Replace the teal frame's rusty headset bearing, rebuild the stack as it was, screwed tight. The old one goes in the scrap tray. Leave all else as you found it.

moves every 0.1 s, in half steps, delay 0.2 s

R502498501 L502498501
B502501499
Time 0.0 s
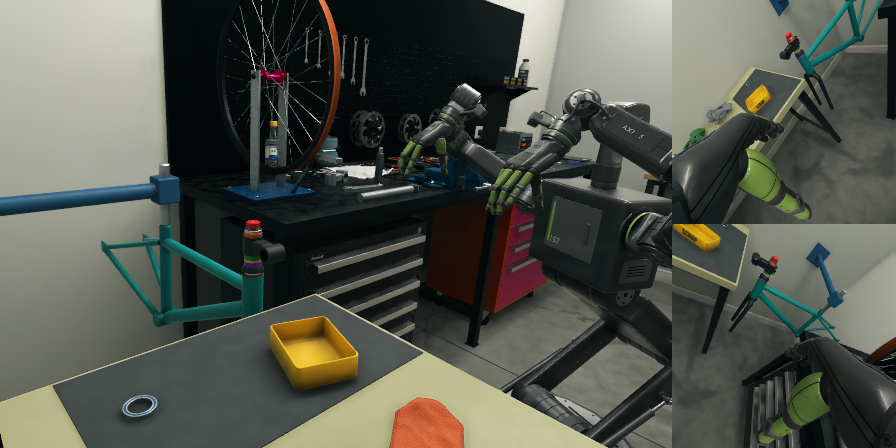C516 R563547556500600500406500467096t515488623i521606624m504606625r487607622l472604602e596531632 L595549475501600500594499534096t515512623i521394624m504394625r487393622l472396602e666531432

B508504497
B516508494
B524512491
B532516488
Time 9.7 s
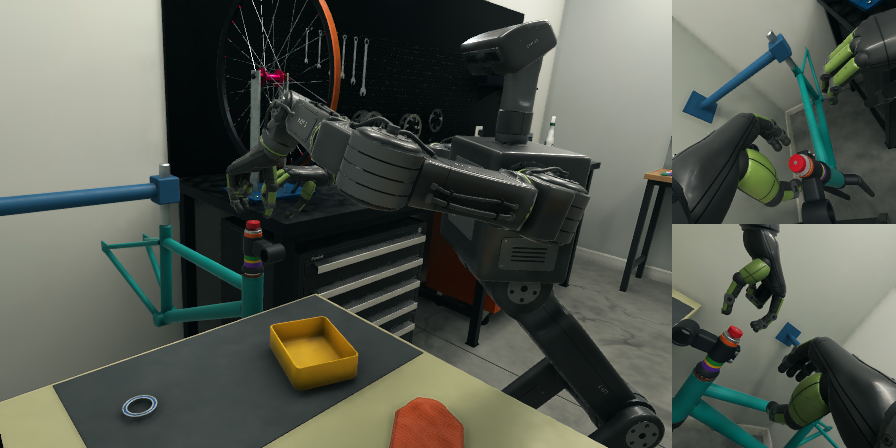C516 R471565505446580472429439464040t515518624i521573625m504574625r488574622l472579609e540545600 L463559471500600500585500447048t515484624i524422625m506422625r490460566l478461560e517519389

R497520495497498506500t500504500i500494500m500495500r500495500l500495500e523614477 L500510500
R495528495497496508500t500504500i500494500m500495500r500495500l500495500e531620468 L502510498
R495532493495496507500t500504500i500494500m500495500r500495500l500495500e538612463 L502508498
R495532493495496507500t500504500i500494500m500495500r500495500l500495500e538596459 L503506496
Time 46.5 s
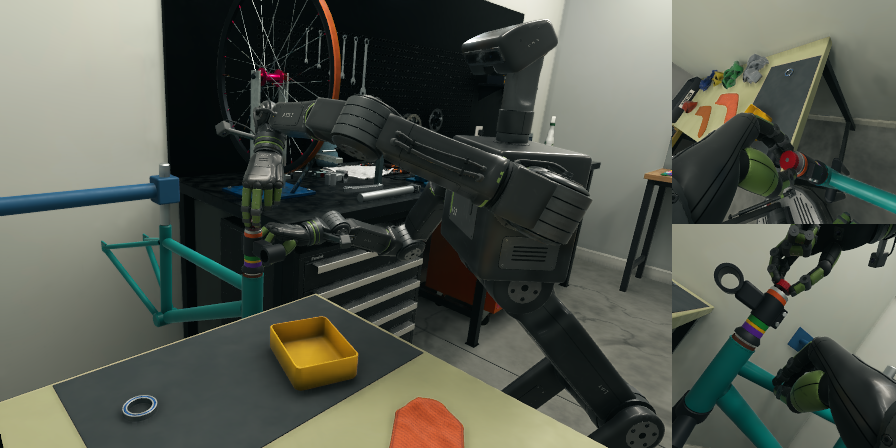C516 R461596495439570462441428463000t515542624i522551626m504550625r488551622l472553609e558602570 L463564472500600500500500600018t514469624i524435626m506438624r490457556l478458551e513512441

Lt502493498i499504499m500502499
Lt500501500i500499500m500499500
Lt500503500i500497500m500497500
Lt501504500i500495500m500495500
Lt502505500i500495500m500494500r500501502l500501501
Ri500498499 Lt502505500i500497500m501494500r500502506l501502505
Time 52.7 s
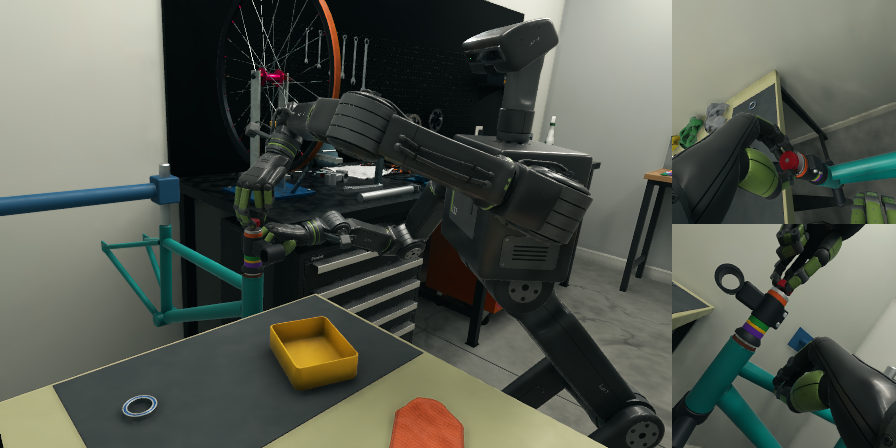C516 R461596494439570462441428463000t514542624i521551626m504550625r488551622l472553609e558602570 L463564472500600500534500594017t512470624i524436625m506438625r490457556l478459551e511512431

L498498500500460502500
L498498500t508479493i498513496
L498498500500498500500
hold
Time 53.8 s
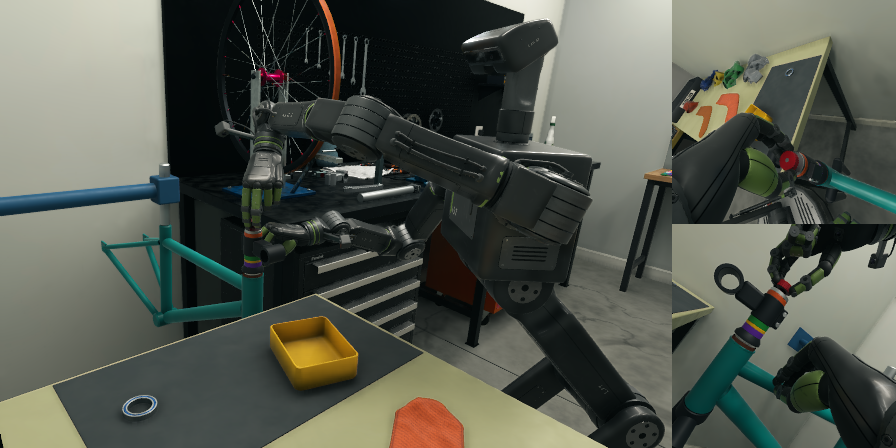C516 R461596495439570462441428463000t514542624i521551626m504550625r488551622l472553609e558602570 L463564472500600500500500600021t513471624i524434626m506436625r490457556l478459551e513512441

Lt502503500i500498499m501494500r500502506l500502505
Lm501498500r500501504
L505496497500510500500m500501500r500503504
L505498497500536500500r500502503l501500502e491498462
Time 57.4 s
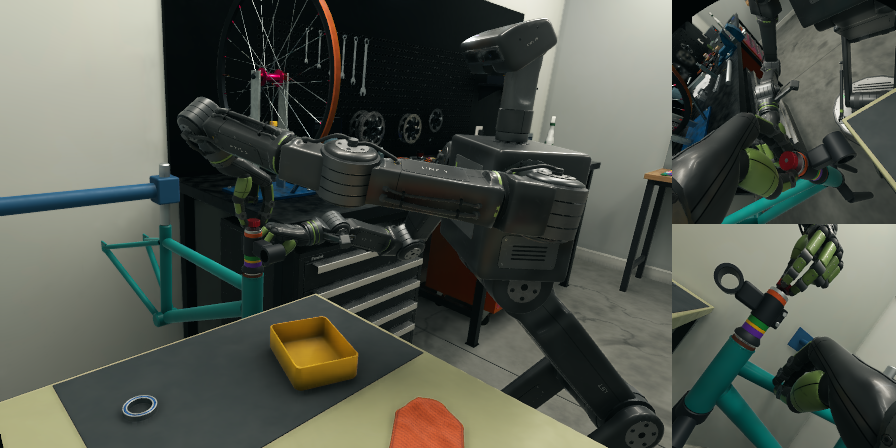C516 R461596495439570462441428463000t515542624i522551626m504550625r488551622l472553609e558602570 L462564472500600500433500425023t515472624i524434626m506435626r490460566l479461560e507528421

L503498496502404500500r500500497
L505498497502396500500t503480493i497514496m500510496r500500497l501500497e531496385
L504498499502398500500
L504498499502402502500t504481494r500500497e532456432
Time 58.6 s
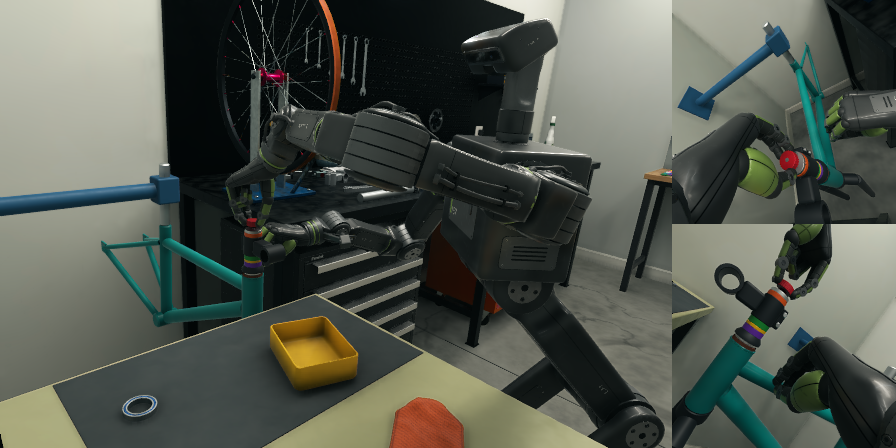C516 R461596494439570462441428463000t515542624i522551626m504550625r488551622l472553609e558602570 L462564471500600500594500465018t514469624i524435626m506437624r490460557l479460552e516513394

L500500500500386502500m500507497
L500500500500386500500i497513496r500498499l500499500e486484609
L500500500500386500500
L500500500500386500500
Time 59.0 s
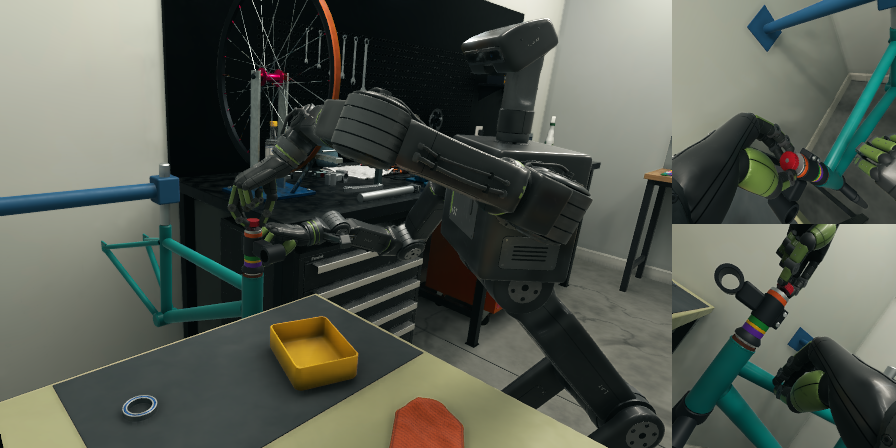C516 R461596495439570462441428463000t515542624i522551626m504550625r488551622l472553609e558602570 L463564471500600500590500544018t513470624i525437625m506438625r490458556l478459551e513508414

L500500498502390500500t507478492
L500502498502400500500e501524593
L500500498500416500500e514504587
L500500498500452500500
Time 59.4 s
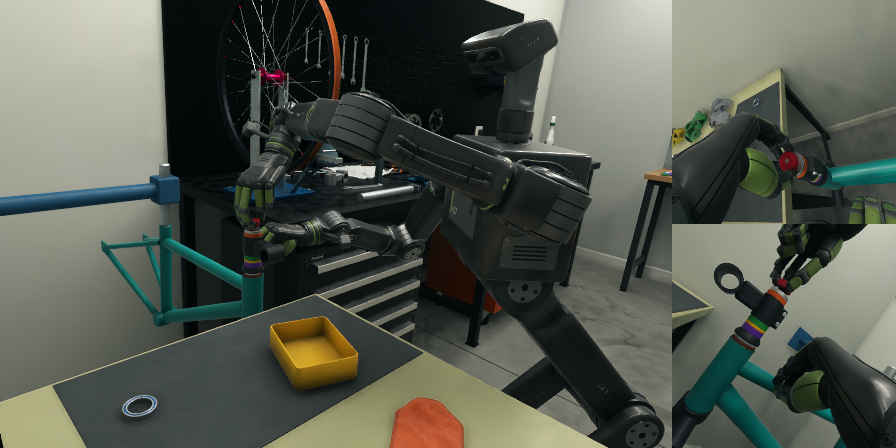C516 R461596495439570462441428463000t515542624i522551626m504550625r488551622l472553609e558602570 L463564472499600500538501592018t513470624i524436626m505438624r490457556l478458551e511511430

L500500498502484500500
hold
hold
Lt504484495i498509497m500504498
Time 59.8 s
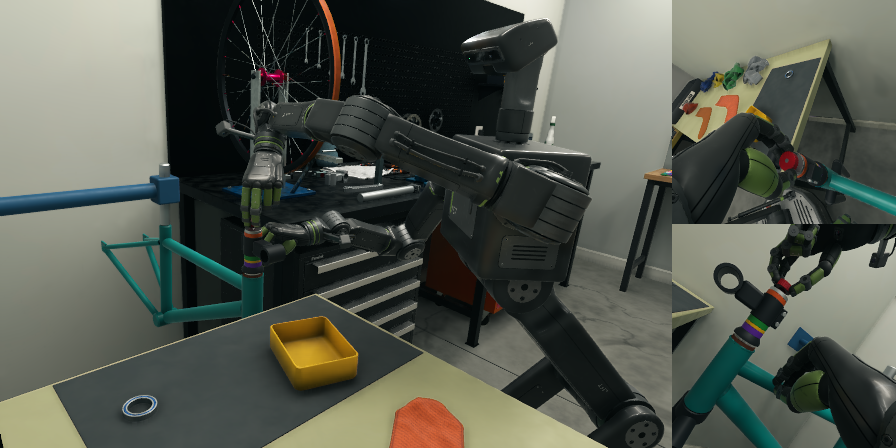C516 R461596495439570462441428463000t515542624i522551626m504550625r488551622l472553609e558602570 L463564472499600499500501600018t514470624i524436626m505438624r490456556l478458551e513512441

Lt501495499i500503499m500501499
Lt500501500i500499500m500499500
Lt500503500i500497500m500497500
L500498498t501505500i500493500m500495500
Lt502505500i500494500m501493501r500501502l500500503
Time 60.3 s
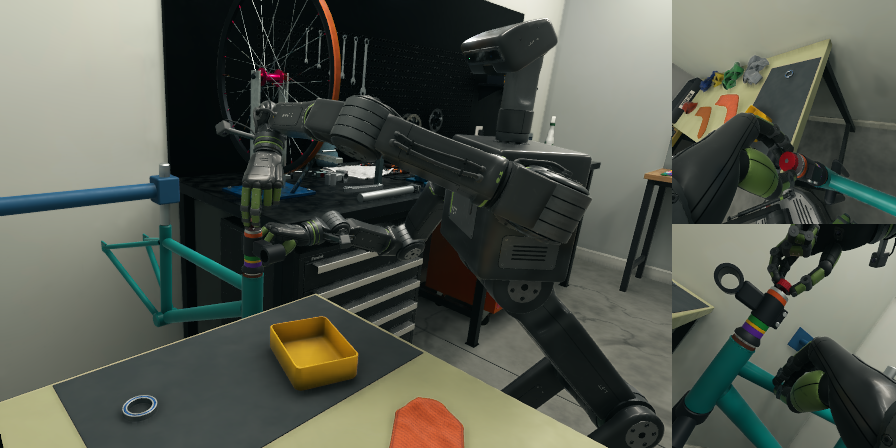C516 R461596495439570462441428463000t515542624i522551626m504550625r488551622l472553609e558602570 L463564472499600499500501600020t513471624i524435626m505437624r490456556l478458551e513512441

Li500497500m501495501r500502506l500501504
Lr500502504l501503505
L504498499500506498500t501500501r500502506l501502505
L504500499500530498500r500501505l500500503e496496473
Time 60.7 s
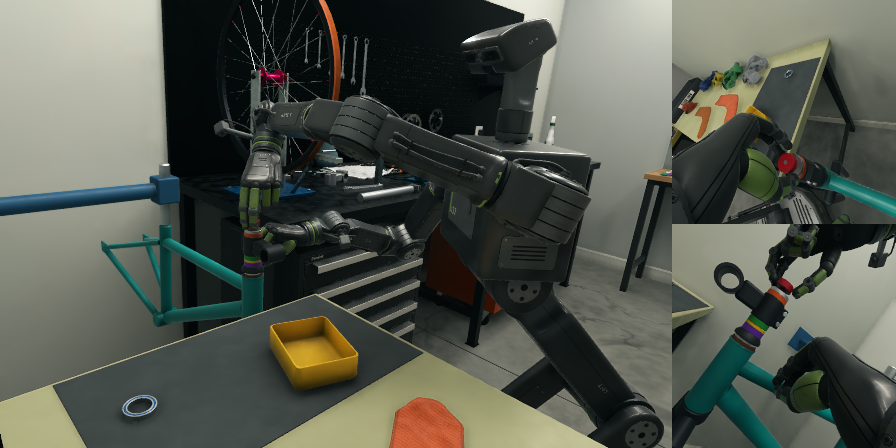C516 R461596494439570462441428463000t515542624i522551626m504550625r488551622l472553609e558602570 L462564472499600499500501600032t515477624i524429626m506430625r490458559l478459554e513512441

L503500496500558500500t500499500r500501505l500500502e490498444
L503498496500586500500r500500502l500500502e490496418
L503496496500602500500r500500501
L503496496500610500500
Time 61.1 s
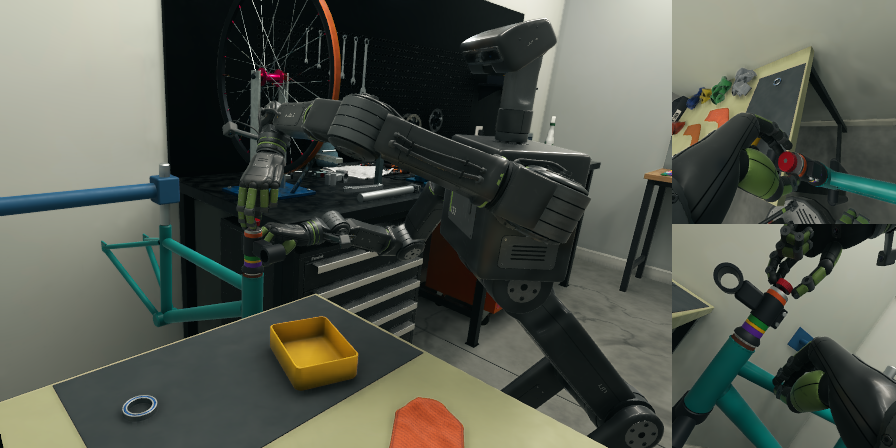C516 R461596495439570462441428463000t515542624i522551626m504550625r488551622l472553609e558602570 L462565472500600499530501595032t515477624i524429626m506430625r490460565l478460558e511511430

L502498498500612500500
L504498499500612498500
L504500499498612498500
L502500498500612500500
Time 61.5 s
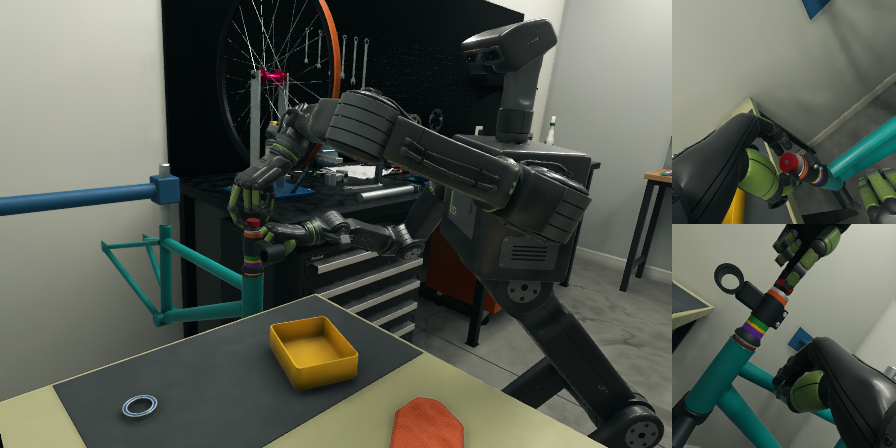C516 R461596494439570462441428463000t515542624i522551626m504550625r488551622l472553609e558602570 L462564471500600500585500552032t515476624i524429626m506430625r490460566l478461559e512509413

L502498498500608500500
L503498496500600500500e515534439
L500498498500594500500
L500498500500590498500
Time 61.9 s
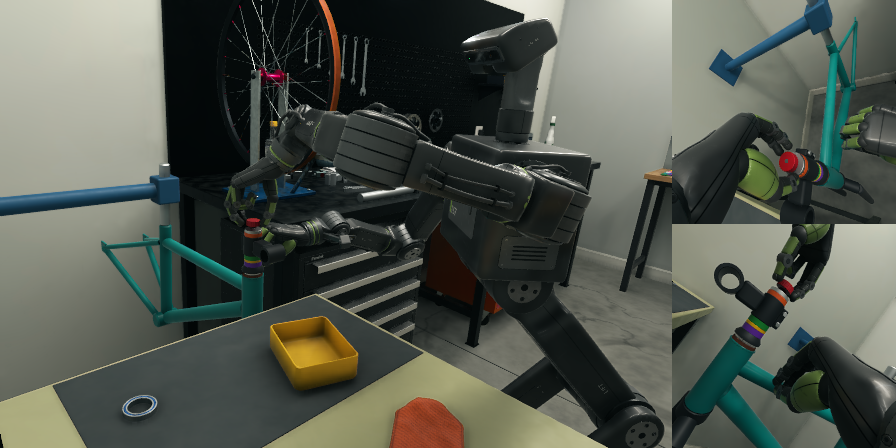C516 R461596494439570462441428463000t515542624i522551626m504550625r488551622l472553609e558602570 L463564471500600499593500464032t515476624i524429626m506430625r490460566l478461559e516517391

L500500500500590498500
L500500498500590500500e488536512
L500500498500594500500
L502496500500598500500
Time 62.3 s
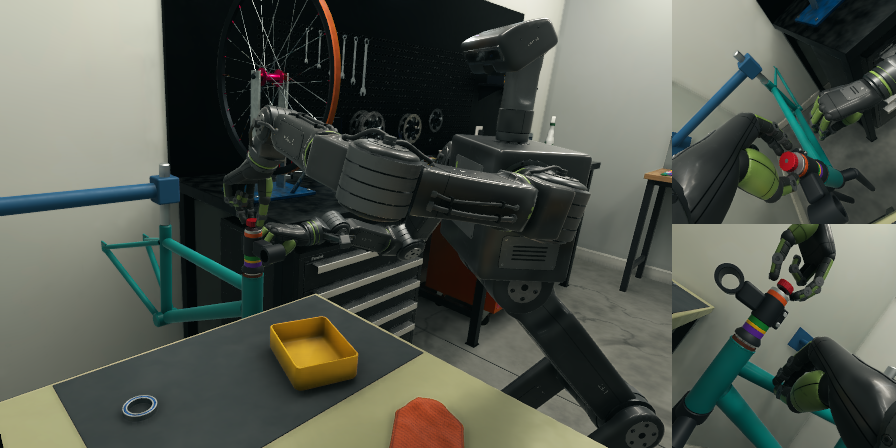C516 R461596494439570462441428463000t515542624i522551626m504550625r488551622l472553609e558602570 L462564471500600499551499414032t515476624i524429626m506430625r490460566l478461559e515525389

L502498500498602500500
L502498500498608502500e471500607
L502500500500600502500
L500498500500586502500
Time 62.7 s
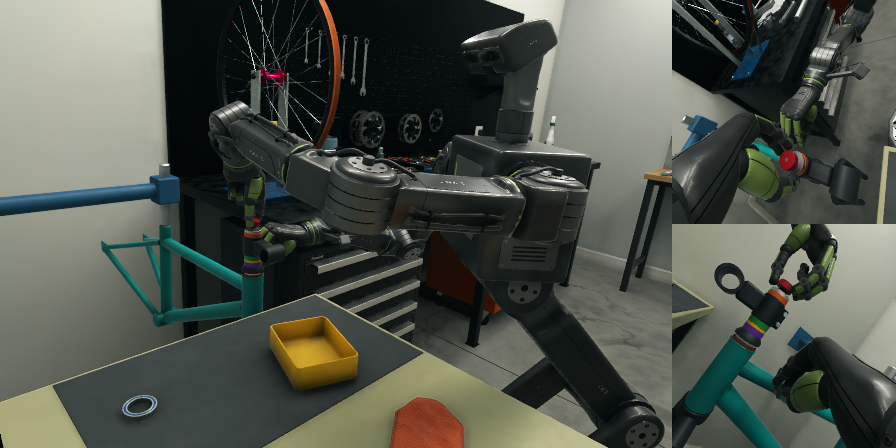C516 R461596494439570462441428463000t515542624i522551626m504550625r488551622l472553609e558602570 L462564471500600499480499402032t515476624i524430626m506430625r490460566l478461559e509530405

L502498498498560500500
L504496499498528500500
hold
hold
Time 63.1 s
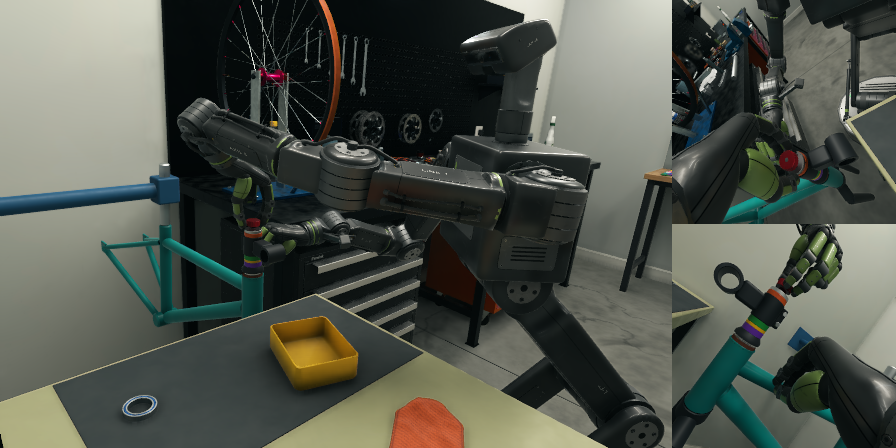C516 R461596495439570462441428463000t515542624i522551626m504550625r488551622l472553609e558602570 L462564472501600501432501426032t515476624i524430626m506430625r490460566l478461559e508527424

hold
hold
Lt500496500i500506500m500505500
hold
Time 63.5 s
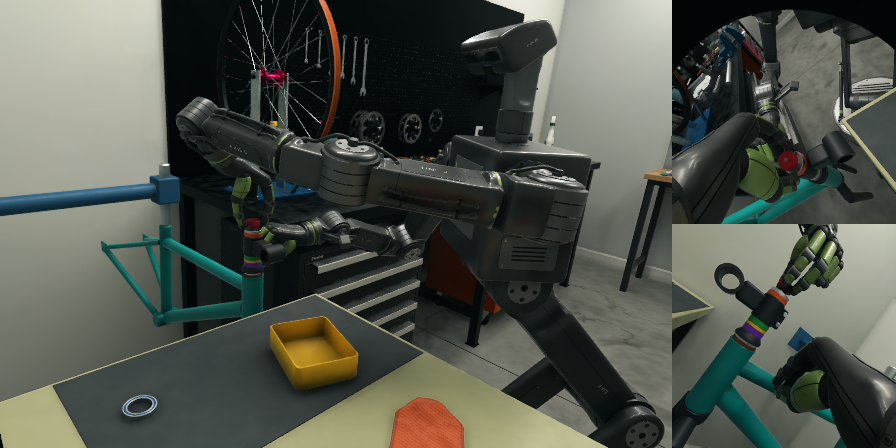C516 R461596494439570462441428463000t515542624i522551626m504550625r488551622l472553609e558602570 L462564471500600500432500427032t515476624i524430626m506430625r490460566l478461559e508527425

Lt500496500i500506500m500505500
Lt500496500i500502499m500505500
Lm500501499
Lt500496500m500500499
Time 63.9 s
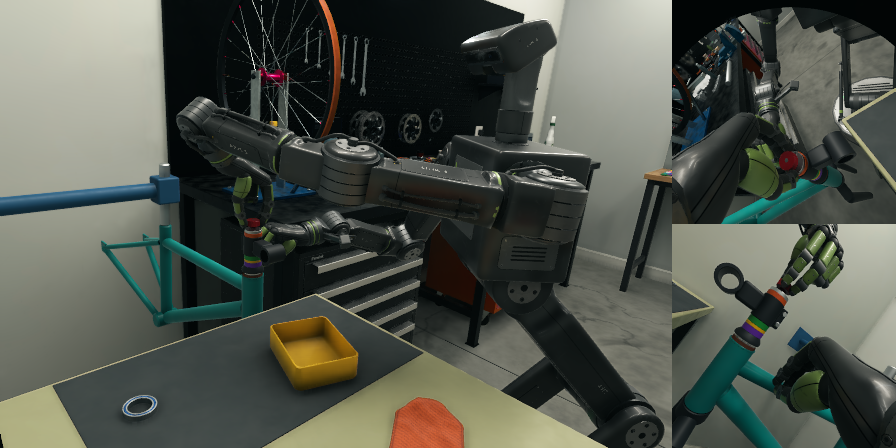C516 R461596495439570462441428463000t515542624i522551626m504550625r488551622l472553609e558602570 L462564471500600500432500427023t515472624i524434626m506435626r490460566l478461559e508527425

Lt500496499i499505499m500504498
Lt501488496i498510498m500509497r500500497l501500498
Lt501486495m500510497
Lt501485495i499510497l501500497
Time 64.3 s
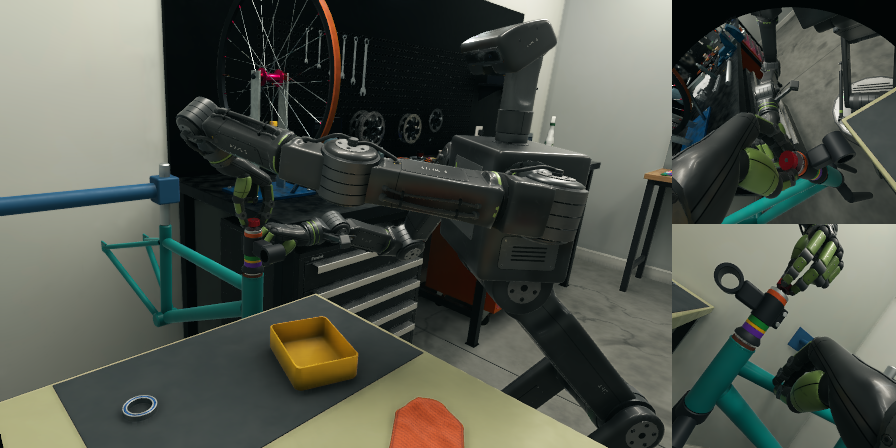C516 R461596495439570462441428463000t515542624i522551626m504550625r488551622l472553609e558602570 L462564471500600500432500427020t515470624i524435625m506435625r490460565l479461559e508527425

L501498496500494502500t502483495i499511497m499509497r500500497
L501498496500470502500t501487496i499509497m499508497l500500498
L503498496500442500500t502485495i498510497m499509497r500500497l500500498e505512408
L503498496502418500500t502483495i497511497r500500497l500500498
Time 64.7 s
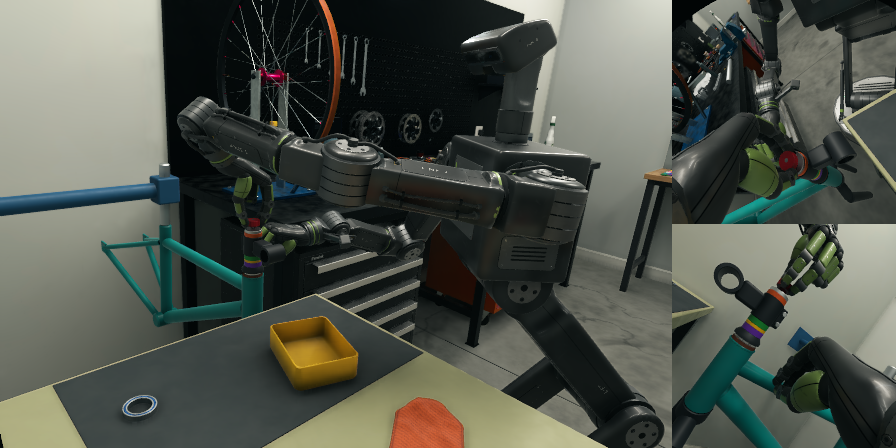C516 R461596495439570462441428463000t515542624i522551626m504550625r488551622l472553609e558602570 L462564471499600499439499421019t515470624i525436625m506436625r491460561l479460556e507528420

L503498496502404500500t502480493i497512496m500510496l500499498
L503498496502398500500r499499497l500499498e529494397
L502498498504400501500i498513496l500499498e532466416
L502498498504404503500l500499498
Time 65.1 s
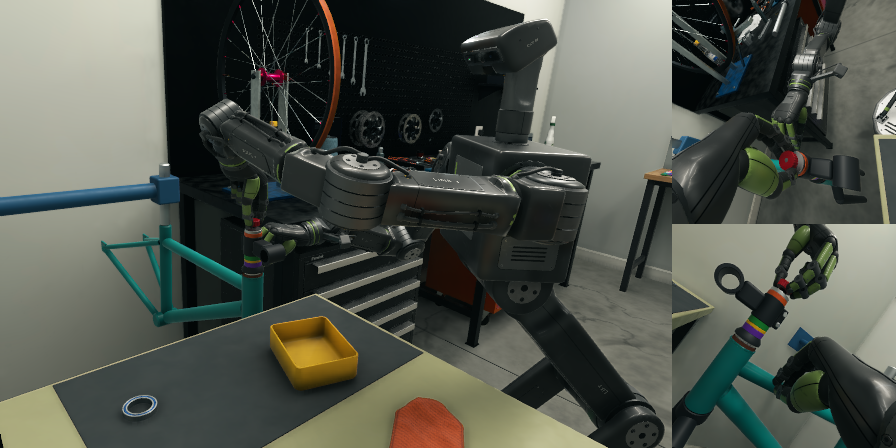C516 R461596494439570462441428463000t515542624i522551626m504550625r488551622l472553609e558602570 L462564471500600498500498400018t515469624i524435625m506437625r490460558l479460553e511529397

L502498498502408502500
L502498498502412500500r500499499l500499499
L502498500502414500500e514442502
L502498500502414500500e506452517
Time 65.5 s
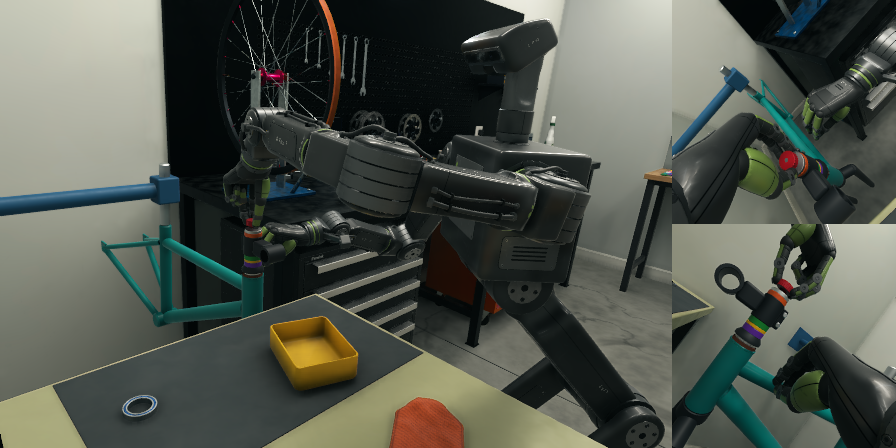C516 R461596494439570462441428463000t515542624i522551626m504550625r488551622l472553609e558602570 L462564471500600499563499422018t515469624i524436625m506437625r490459557l478458552e517519388

L502500500502408500500r500498499e489486533
L502500500502398500500
L502498500502390500500
L500498500500386500500
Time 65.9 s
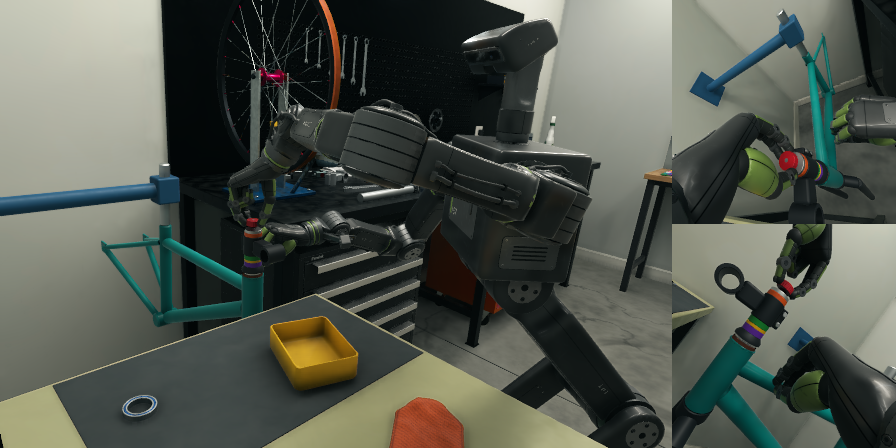C516 R461596494439570462441428463000t515542624i522551626m504550625r488551622l472553609e558602570 L463564471500600500598500480018t515470624i524436625m506437625r490457556l478458551e516512395

L500498500500386500500e483480605
L502498498500388502500e488484609
L500498498500388502500
L500498498502388500500
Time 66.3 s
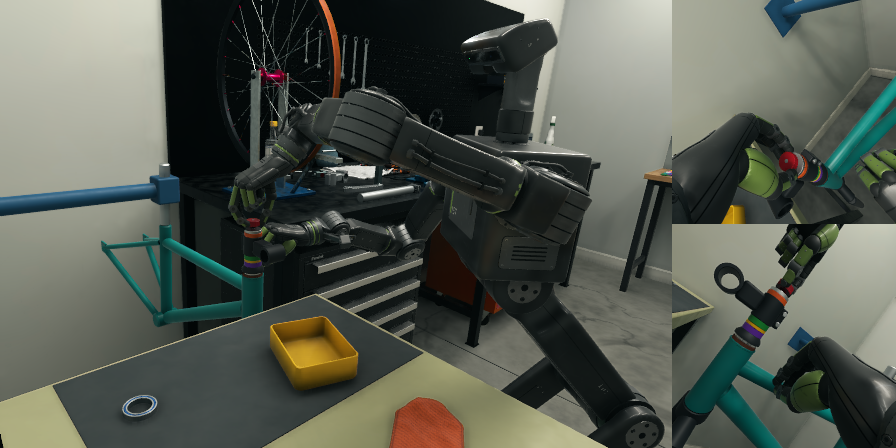C516 R461596495439570462441428463000t515542624i522551626m504550625r488551622l472553609e558602570 L462564472500600500586500550018t515470624i524437625m506437625r490457556l478458551e513509410

L500500498502392500500
L502500498500402498500e509516594
L502500498502428498500e513496581
L502498500502464500500
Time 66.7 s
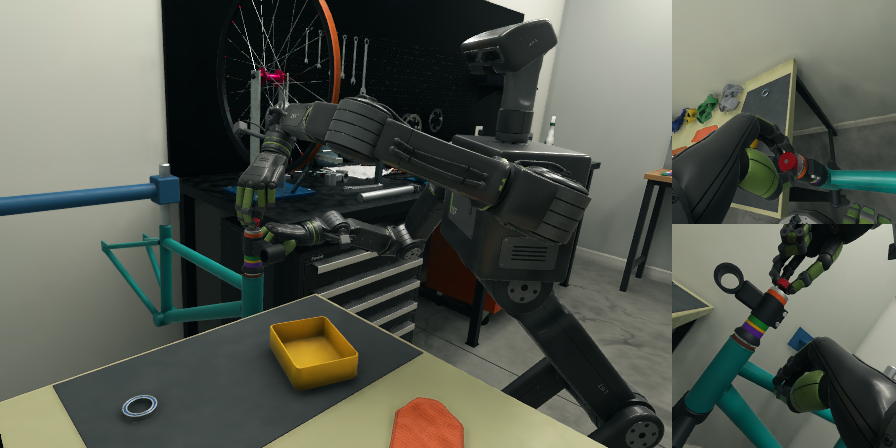C516 R461596495439570462441428463000t515542624i522551626m504550625r488551622l472553609e558602570 L462564472500600499516501599018t514471624i524437625m506437625r490457556l478458551e512512436

L502498498
Lt502481494i499509497m500507497
Lt502486496i499507498m500505498
Lt501492498i499504499m500503499
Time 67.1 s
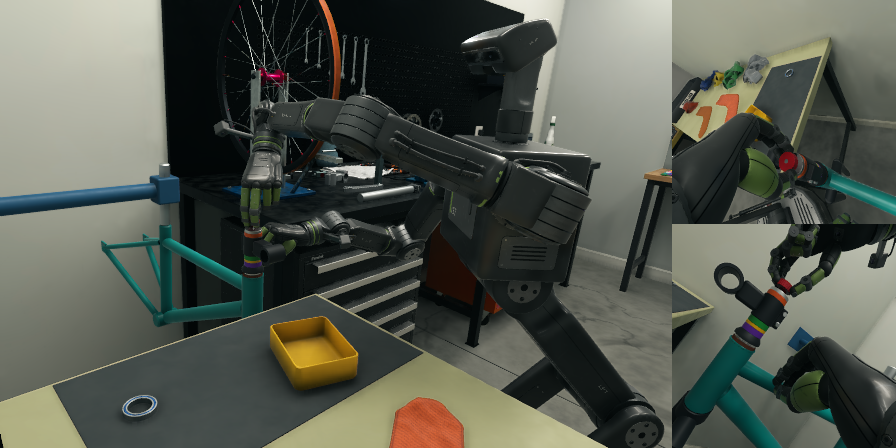C516 R461596494439570462441428463000t515542624i522551626m504550625r488551622l472553609e558602570 L462564472500600500500500600018t514471624i524437625m506437625r490457556l478458551e513512441

Lt500499500i499501500m500501500
Lt500502500i500498500m500499500
Lt500504500i500496500m500497500
Lt501509500i500490500m500490500r500501502l500501501
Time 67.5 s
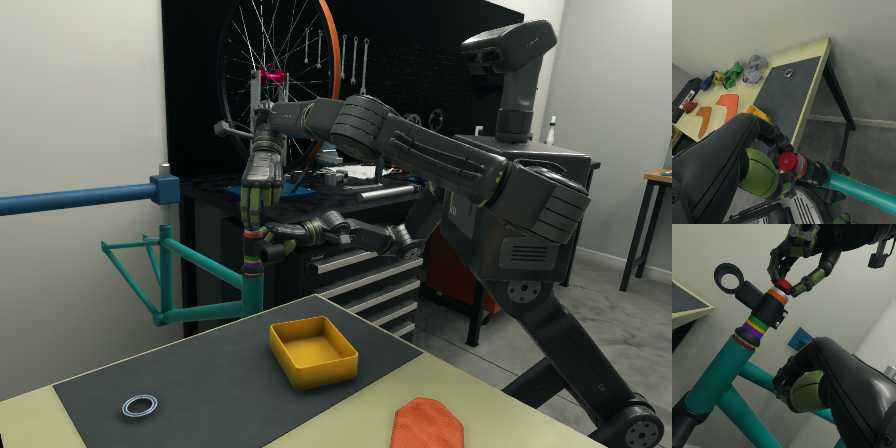C516 R461596494439570462441428463000t515542624i522551626m504550625r488551622l472553609e558602570 L462564472500600500500500600021t514472624i524436626m506436625r490457556l478458551e513512441

Lt501512500i500488500m500486500r500502504l501502503
Lt501508500i500491500m500490500r500503505l501502506
Lm500496500r500501506l500501504
Lr500501503l500500502
